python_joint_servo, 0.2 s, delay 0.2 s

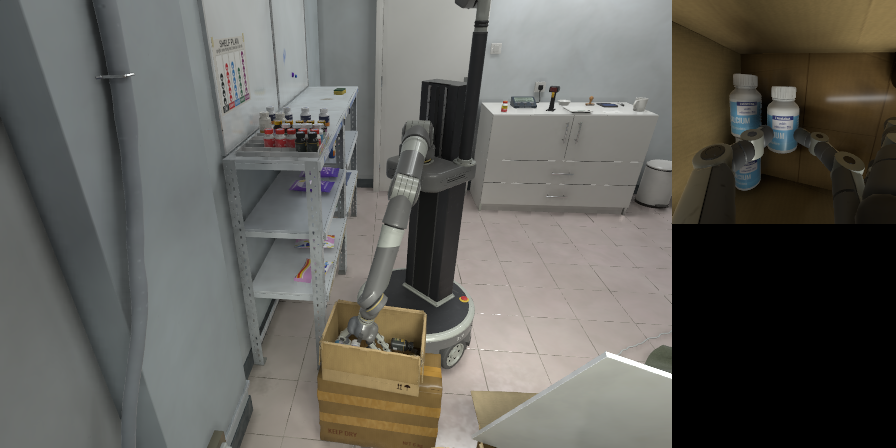R joints -38 98 -13 57 -11 36 -97, 580 224 430, 6 -26 -96, -62 75 -24, 26, tips 0 -26 176, 30 125 157, 0 23 178, -30 125 157. Torso joints 740. Base. Camera 1325 1140 1577, -53 -72 -46, -80 60 -3
arm.servo_j([-0.667, 1.719, -0.227, 0.994, -0.195, 0.631, -1.692])
arm.gripper.move(0.026)
arm.move_thumb(0.000, -0.026, 0.176)
arm.move_index(0.030, 0.125, 0.157)
arm.move_middle(0.000, 0.023, 0.178)
arm.move_ring(-0.030, 0.125, 0.157)
torso.move(0.740)
base.move(0.000, 0.000, 0.000)

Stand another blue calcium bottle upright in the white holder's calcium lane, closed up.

arm.servo_j([-0.717, 1.709, -0.224, 1.017, -0.171, 0.513, -1.608])
arm.gripper.move(0.024)
arm.move_thumb(0.000, -0.025, 0.176)
arm.move_index(0.030, 0.124, 0.157)
